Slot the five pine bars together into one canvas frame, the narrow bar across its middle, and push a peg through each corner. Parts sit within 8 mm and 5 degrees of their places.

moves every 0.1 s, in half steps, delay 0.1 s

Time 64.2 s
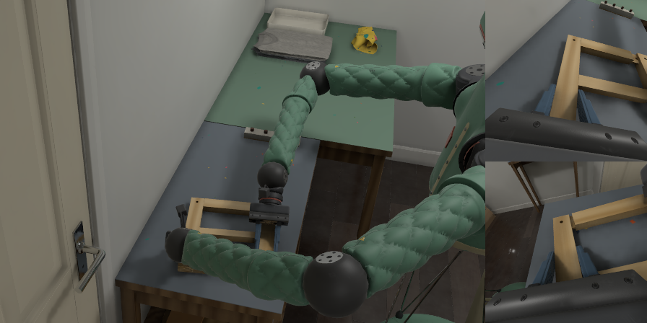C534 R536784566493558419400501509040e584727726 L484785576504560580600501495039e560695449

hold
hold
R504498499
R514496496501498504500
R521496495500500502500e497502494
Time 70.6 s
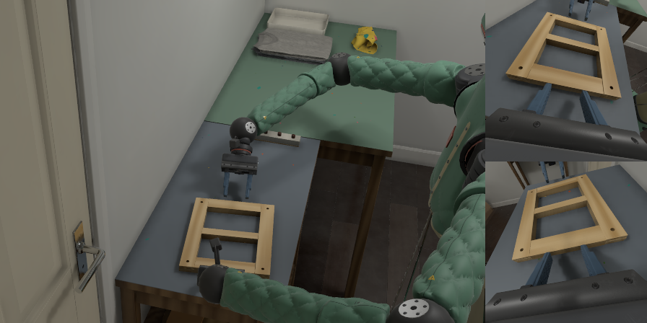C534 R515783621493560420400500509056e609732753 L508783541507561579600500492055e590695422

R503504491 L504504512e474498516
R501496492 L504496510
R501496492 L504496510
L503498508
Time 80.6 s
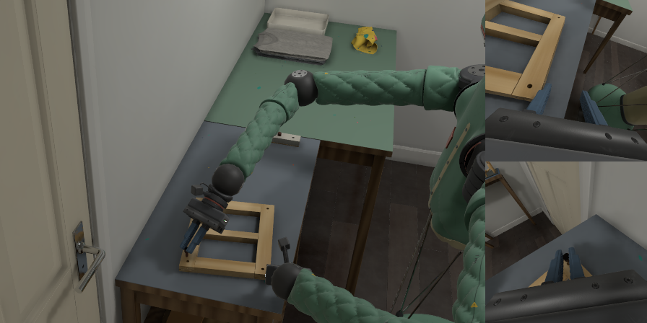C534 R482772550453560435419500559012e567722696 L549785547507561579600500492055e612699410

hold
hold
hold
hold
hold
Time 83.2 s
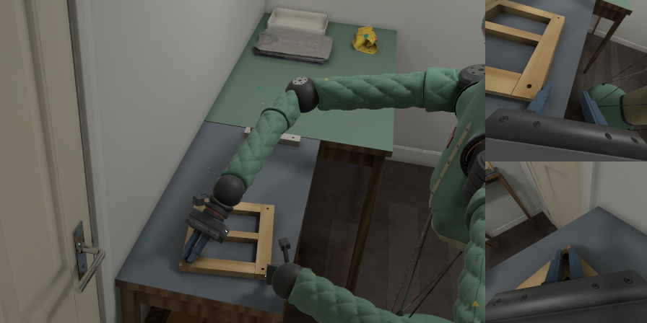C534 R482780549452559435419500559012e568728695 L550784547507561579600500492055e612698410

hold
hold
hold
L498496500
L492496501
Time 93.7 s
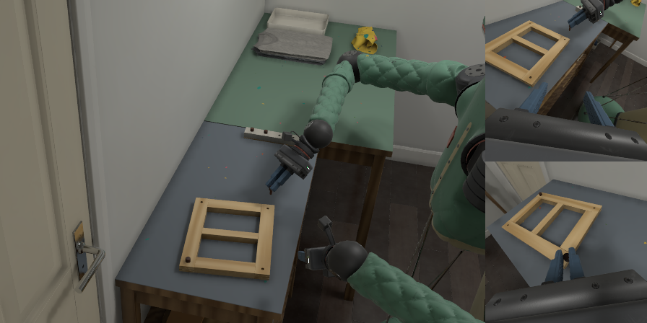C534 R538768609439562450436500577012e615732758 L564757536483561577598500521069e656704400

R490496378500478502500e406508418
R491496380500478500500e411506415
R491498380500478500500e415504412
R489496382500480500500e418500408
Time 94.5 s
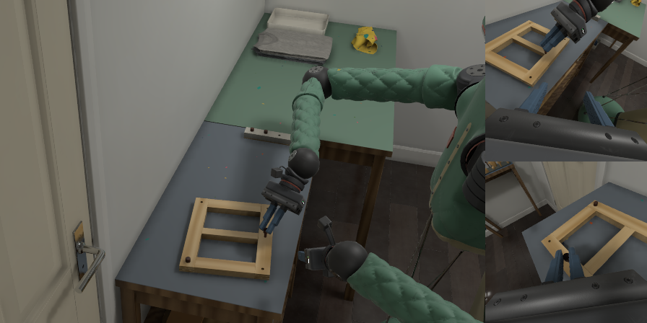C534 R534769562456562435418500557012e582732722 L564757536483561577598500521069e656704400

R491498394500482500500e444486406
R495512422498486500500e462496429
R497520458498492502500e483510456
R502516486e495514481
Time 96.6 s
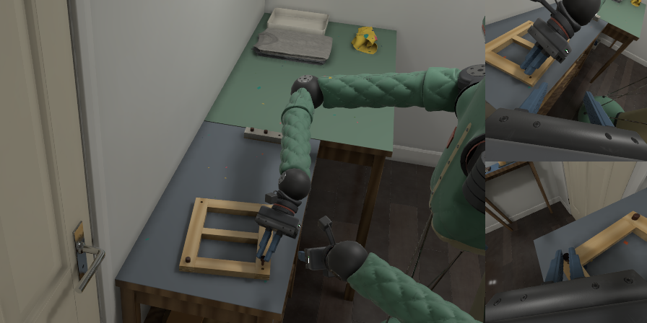C534 R532774545463562431412500547012e575733707 L564757536483561577598500521069e656704400

R504514501
R502514502
R502518502
R502522502
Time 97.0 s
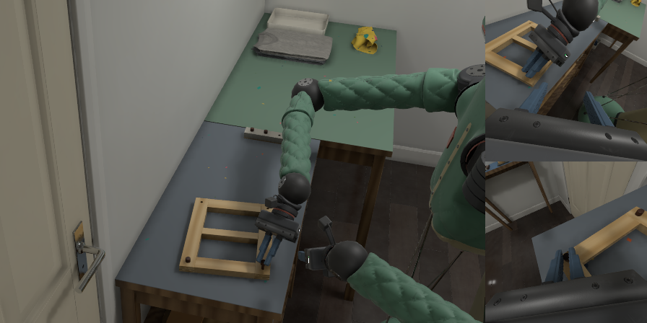C534 R532777545463561430412500547012e575736707 L564757536483561577598500521069e656704400

R502530502e503516491
R502530502e501514492
R502520502e499508492
hold
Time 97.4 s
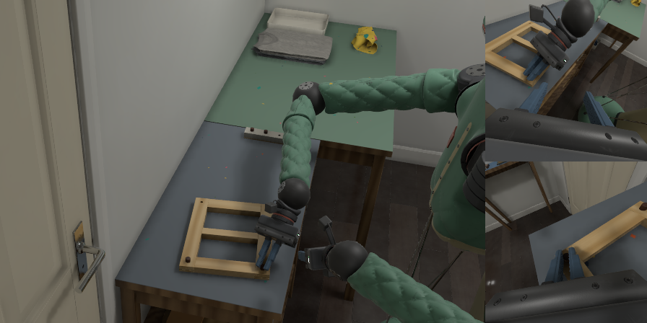C534 R532780545462560430412500547012e577739707 L564757536483561577598500521069e656704400

hold
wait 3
R502510502
R502504502504500497524
hold
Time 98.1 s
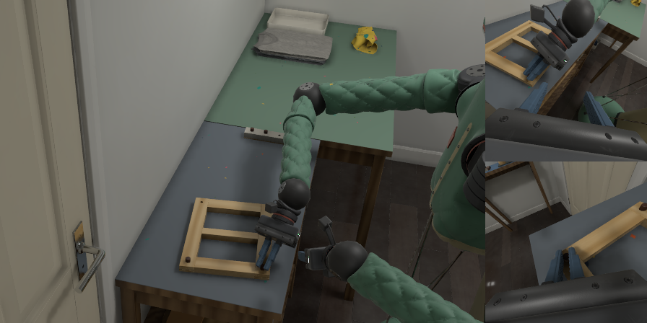C534 R532780545462560430412500547012e576739707 L564757536483561577598500521069e656704400

hold
hold
hold
R500504502502502500500
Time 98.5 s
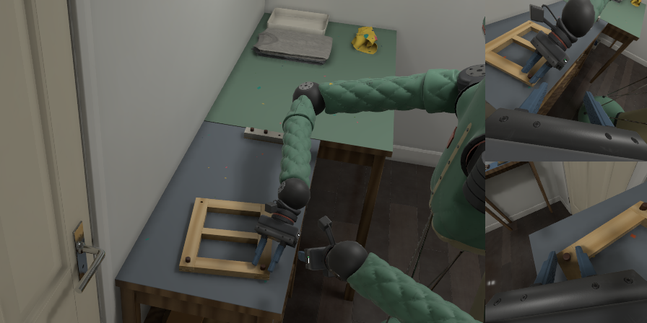C534 R533780545463561430412500547036e576738707 L564757536483561577598500521069e656704400

R501498504
R506476513
R512450526e497462521
R513440555500506500500e509460545
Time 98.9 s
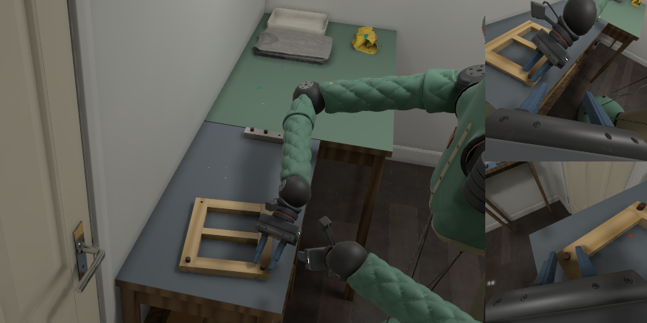C534 R533774548462561431412500548036e576735710 L564757536483561577598500521069e656704400

R513454581500512500500e527476565
R509476604500516500500e543494580
R504488615500518500500e555502586
R503498617500520500500e560506585
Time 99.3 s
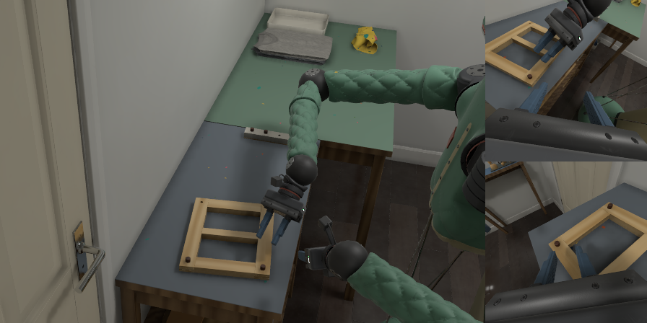C534 R535770570454561436419500558036e585733726 L564757536483561577598500521069e656704400

R503498619500520500500e566506584
R505498617500520500500e568502580
R505498617500520500500e572500580
R505498619500520500500e575498575
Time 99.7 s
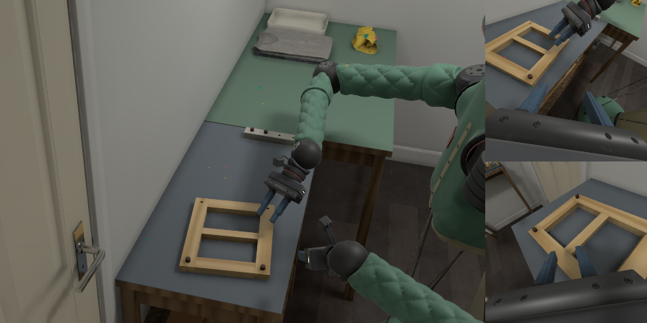C534 R535770590447561442427500568036e600733744 L564757536483561577598500521069e656704400

R505498617500520500500e577496573
R505498621500520500500e580492570
R503498619500520500500e580488566
R503498617500520502500e581486562
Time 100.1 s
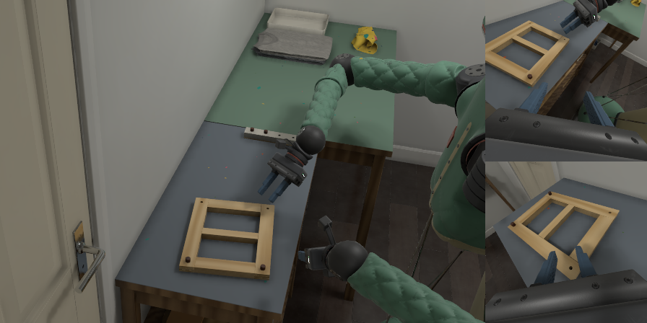C534 R536770618438561451438500579036e617731759 L564757536483561577598500521069e656704400

R505498617500520500500e582484558
R507498616500520500500e584484553
R505498621500520500500e585480549
R503498619500520500500e585478547
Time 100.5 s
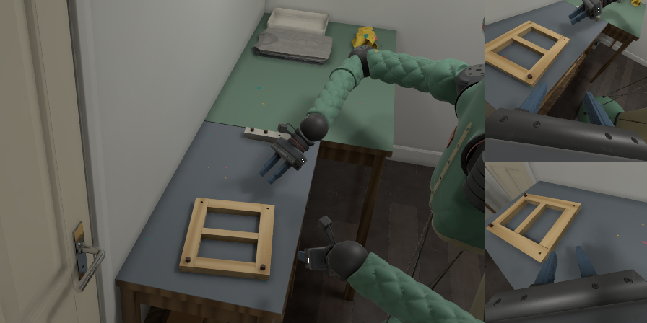C534 R536770639432561459448500586036e635728771 L564757536483561577598500521069e656704400

R505496619500520500500e584478541
R505498619502520500500e583480537
R505498621502520500500e583474535
R505498617500520500500e578474530
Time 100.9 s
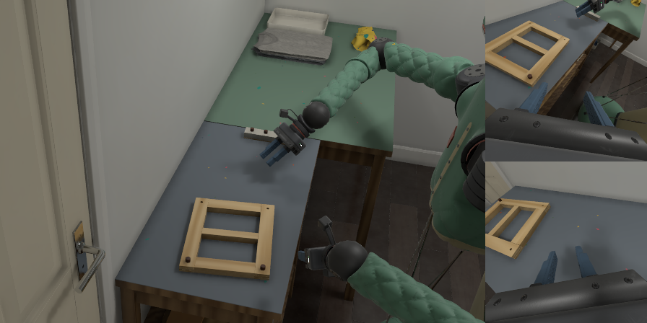C534 R537770666427562470462500593036e653723779 L564757536483561577598500521069e656704400

R505498619500522502500e579476528
R505498621500522502500e579478524
R507496616500520500500e572476519
R507498618500520500500e567474515
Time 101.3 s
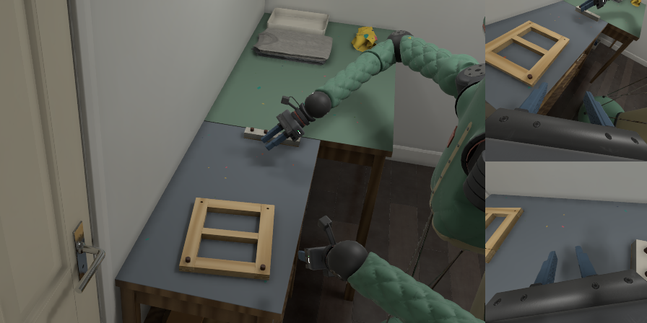C534 R538770687423561480475500597036e670717785 L564757536483561577598500521069e656704400

R507498620500520500500e567474513
R507498620500520500500e562476510
R506500612500520500500e554482507
R504510588500516500500e535488504
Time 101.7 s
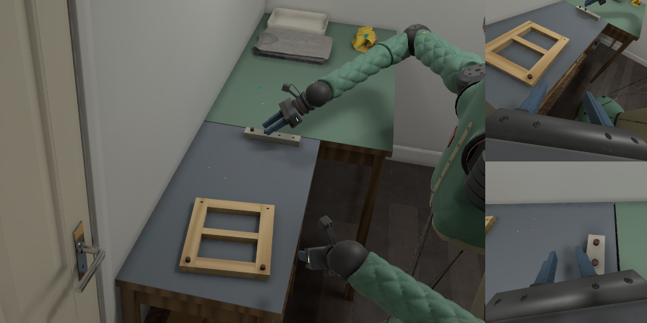C534 R539770714421561492490500600036e684712787 L564757536483561577598500521069e656704400

R503518558500510500500
R502514528
hold
R502498500
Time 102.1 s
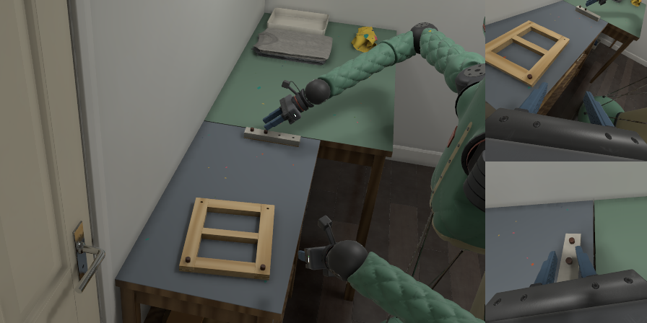C534 R539773719421561494493500600036e687711787 L564757536483561577598500521069e656704400

hold
hold
hold
L502498500
R500498498
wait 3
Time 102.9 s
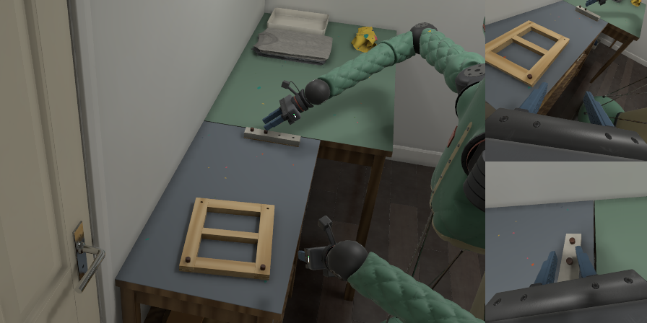C534 R539773719421561494493500600036e687711787 L564757536483562577598500521069e656704400

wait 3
R502512500 L499504529500504500500
R502524502 L497512555500508500500
R500532502 L494516574500510500500
R500526500500500500464 L492518578500510500500
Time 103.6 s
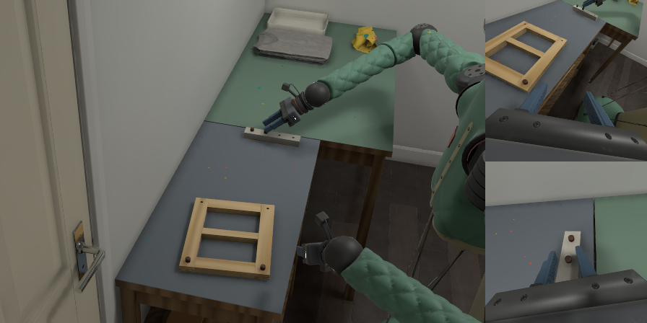C534 R539778719421562494493500600036e686713787 L563760547487562578599500516069e642701401

R502512500 L494516578500510500500
R504502499 L494516578500510500500
L494514578500510500500
L494516578500510500500
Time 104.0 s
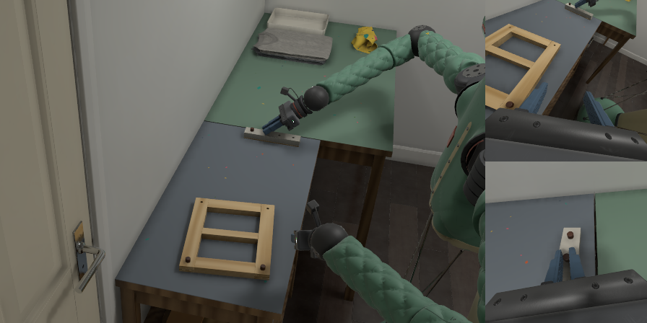C534 R539779719421561495493500600012e686714787 L562763561493562578600500510069e618698408

L494516578500510500500e377484552
L494518578500510502500e380484558
L494516576500510502500e387484563
R504492499 L494516576500510500500e390490569
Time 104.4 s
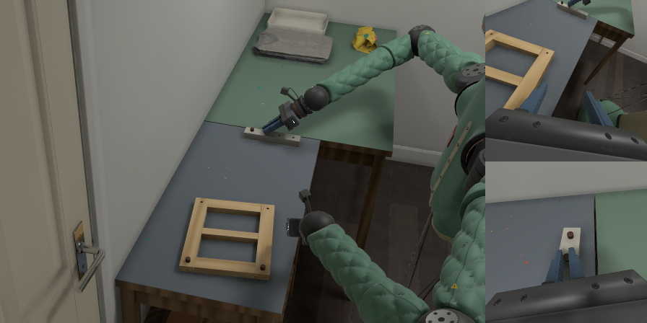C534 R539779719421561495493500600011e686714787 L560768577498562579600500502069e595695419

R504470499 L494514576500510500500e396494572
R501444494 L494518578500510500500e398494573
R490438475500496500500 L494518576500510500500
R476450453500492500500 L495520572500508500500
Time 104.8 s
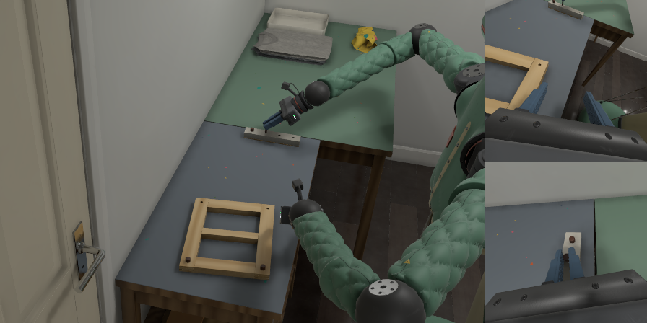C534 R538771717421561494492500600012e686711787 L558771593504562579600500495069e575694433

R464472425500488502500e428514491 L496524565500506500500
R454486404500484502500e404522485 L495526558500504502500
R449496395500482500500e393530479 L496530551
R448496391500482500500e391530475 L499534547
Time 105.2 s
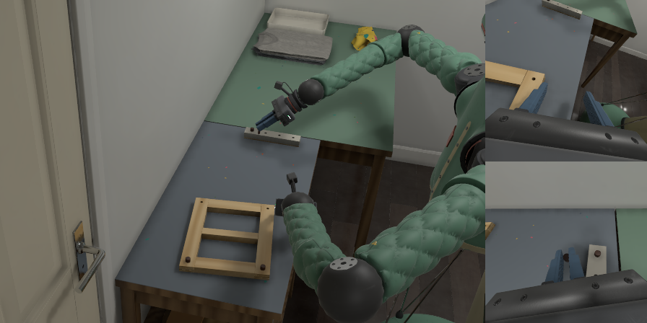C534 R529768700422561486482500598012e670715785 L557778606507562578600500491069e562696446

R450496393500484500500 L500532536
R450496393500484500500 L502532524
R450496393500482500500e393522463 L502520512
R448496393500482502500e394520458
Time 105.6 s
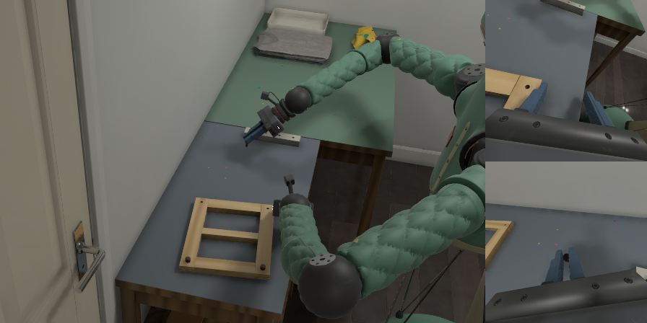C534 R518768678425562477470500596012e650720779 L556784612507562578600500492069e557702452

R451496395500482502500e395516454
R451498395500482500500e397516450
R451496397500482500500e400512447
R450496393500482500500e399512441
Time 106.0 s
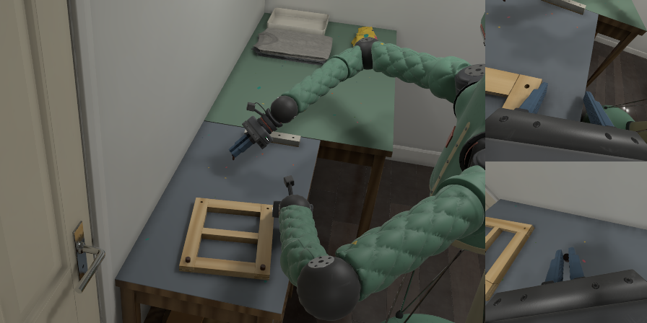C534 R508768657428561467458500591012e630723770 L556784612506562578600500492069e557702452

R451498395500484500500e403510439
R451496397500484500500e407508436
R451496397500482500500e408502432
R453496398500482500500e414498433
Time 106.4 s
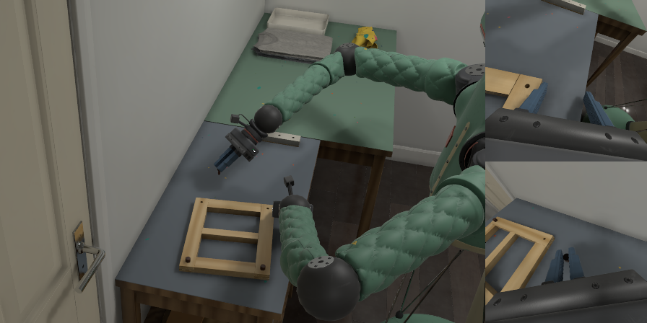C534 R497768635433562459448500585012e611724757 L556784611506562578600500492069e557702452

R451496398498484502500e416496429
R457500408500486502500
R469512432500488500500
R484522466
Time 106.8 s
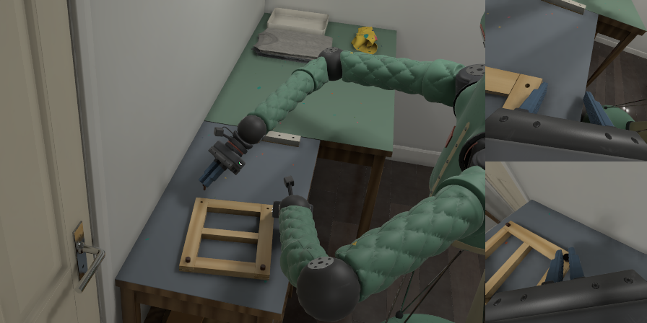C534 R488769617437562452439500579012e597723745 L556784611506562579600500492069e557702452

R496518488
hold
hold
hold
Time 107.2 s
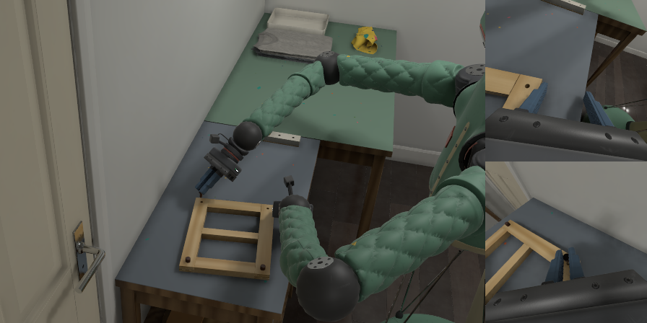C534 R487772615438562452439500579012e596725743 L556784611506562578600500492069e558702452

hold
hold
hold
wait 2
R503496504 L507498505
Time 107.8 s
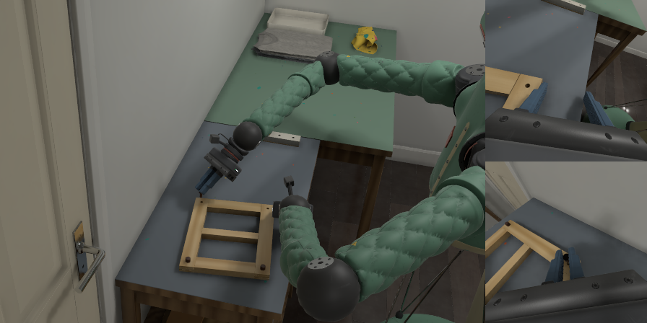C534 R487772615438562452439500579012e596725743 L556784611506562578600500492069e558702452

hold
R505496503
hold
hold
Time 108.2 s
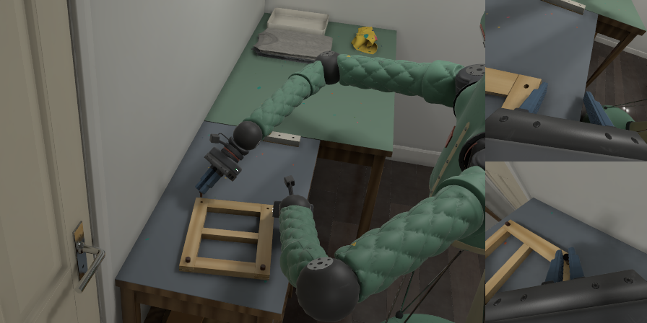C534 R487772615438562452439500579012e596725743 L557784612506562578600500492069e557702452

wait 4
R503504495
R503510491
R503514493
R502512498
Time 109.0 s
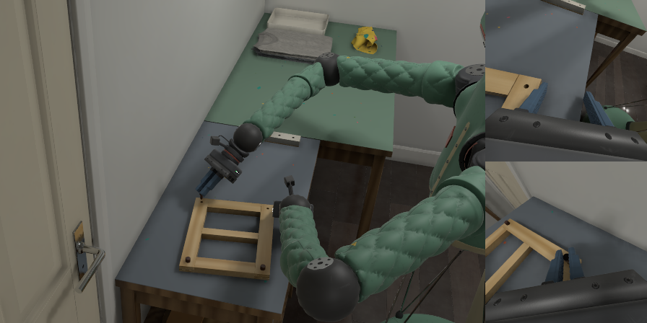C534 R487774614438562452439500579012e596727742 L557784612506562578600500492069e557702452

R502510500 L505498503
R502512502e495504493
R504520501
R502526502
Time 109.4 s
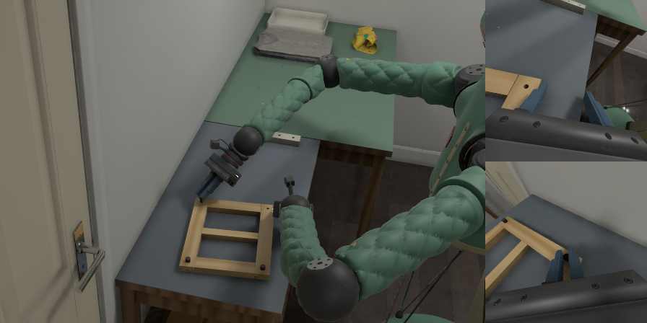C534 R487777614438561452438500579012e596728742 L557784612506562578600500492069e557702452

R502532502
R502532502
R502522500
hold
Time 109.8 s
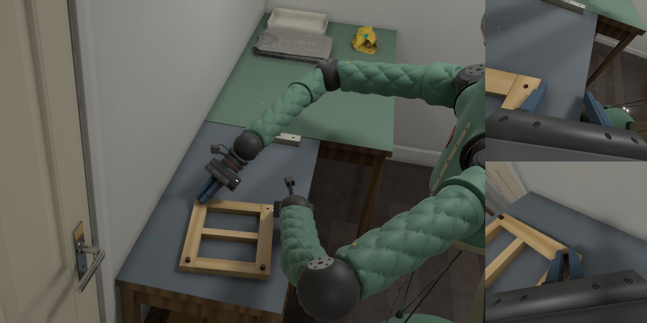C534 R487780614437560451438500579012e597731742 L557784612506562578600500492069e557702452

hold
hold
hold
L496498503
L490498504
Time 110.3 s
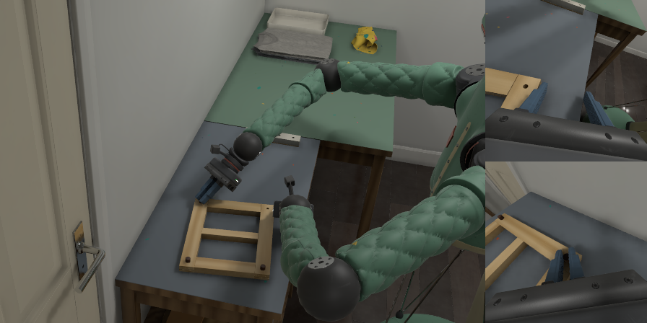C534 R487780614437560451438500579012e597731742 L556784612506562578600500492069e557702453

L486496504
L486498504e486480516
Le488484514
L492498501
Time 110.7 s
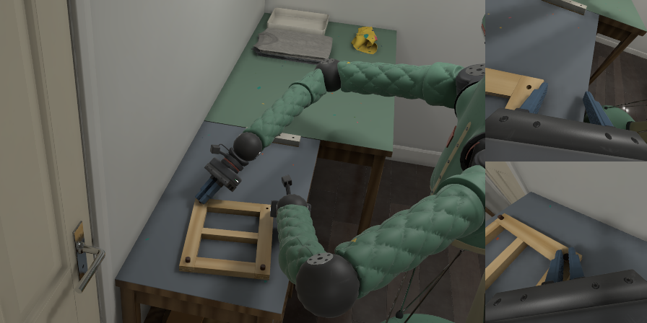C534 R487780614437560451438499579012e597731741 L555784612507562579600500491068e556699454

L508498499
R508516501501498496500 L520498499
L520498499
hold
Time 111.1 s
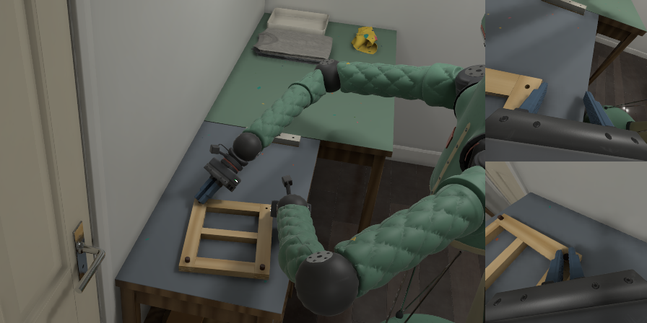C534 R487780614437560451438500579012e597732742 L557784612507562578600500492069e557702453

hold
hold
hold
R506508501e491490491 L504472499
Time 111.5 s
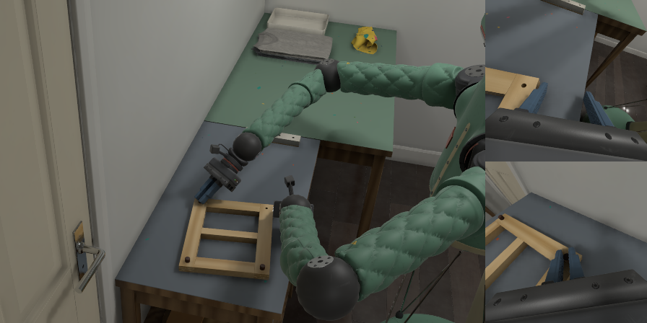C534 R487780614437560450438500578012e597732742 L557784612506562578600500492069e557702453

R506502501e491486493 L503446493500498500500
L496430472500490500500
R508500501 L490438449500482500500
L482442426500474500500
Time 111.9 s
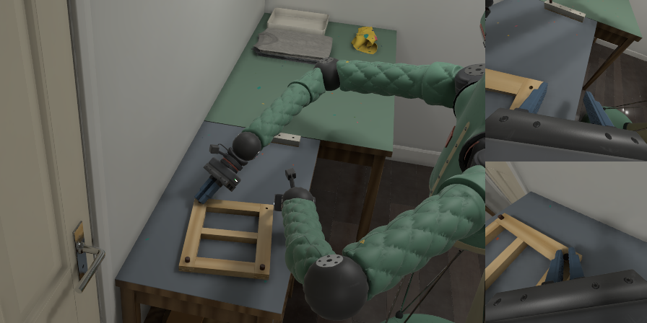C534 R487780614438561451438500578012e597730742 L555773606501562579600500498069e564697444

R506500499502500498524 L478450414500470500500e584498418
L473454409500468500500e590496419
R504496501 L473456411500468500500e589494427
R514472510500500500500 L473458411500468500500e592500432
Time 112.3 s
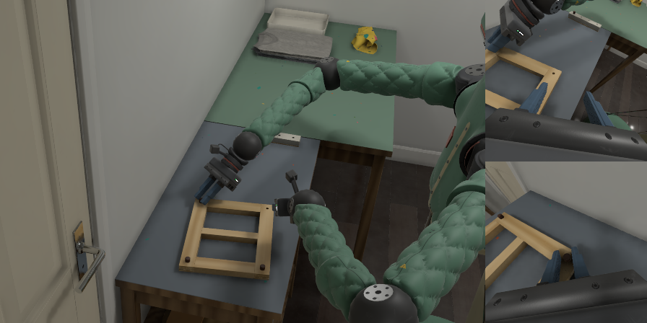C534 R487780614438561451438500579036e597730742 L550763588484562577598500520069e583696427

R522448523 L473458411500468500500e591498439
R532440549500506500500 L475456409500468500500
R538458575500510500500e547482551 L478456416500470500500
R541476601498516500500e564492560 L480464428500474500500
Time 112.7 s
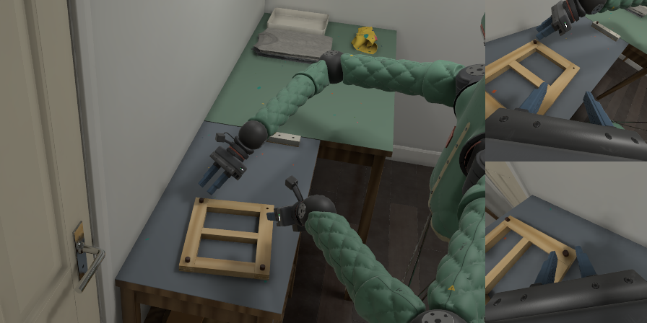C534 R493771623436561454441500581036e603725750 L544755569468561572591499541069e604696414

R538490611498518502500e573498561 L483474446500480500500
R539498613500518500500e576502559 L489486471
R538500611500516500500e578502554 L496494490498496500500
R539498613500518500500e582496556
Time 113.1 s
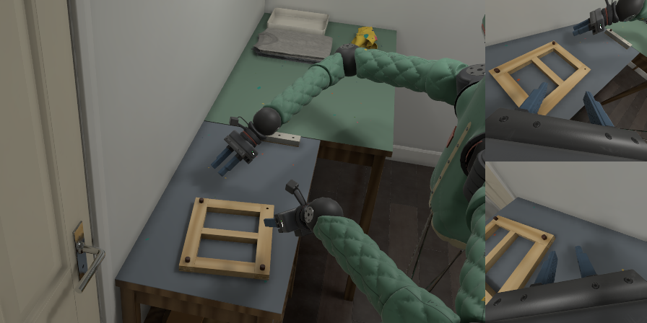C534 R502770648430561463453500588036e620724763 L542751562462562569587500549069e612696410

R540498611500518502500e581494550
R541498613500518502500e582496545 L504498501500500502500
R540498611500518500500e580490542
R541498615500518500500e584486541
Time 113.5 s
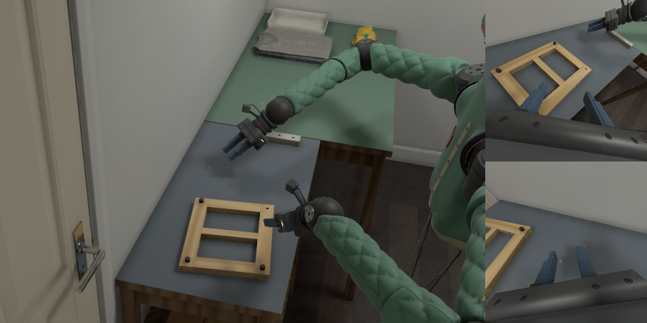C534 R509770669426560471463499593036e638723774 L542752562461561569587500549069e612696410

R540496611500518502500e583490535
R538498611498518502500e582488531
R538498611498518500500e582484529
R539498613500518500500e579482526
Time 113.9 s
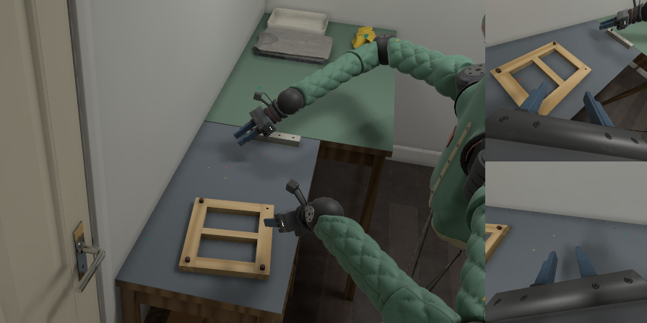C534 R517770694422560481477500597036e657719781 L542751562461561569587500549069e612696410

R541498613500518500500e578484522
R541498613500518502500e578480520
R540498609500518502500e574478516
R532508584500514500500
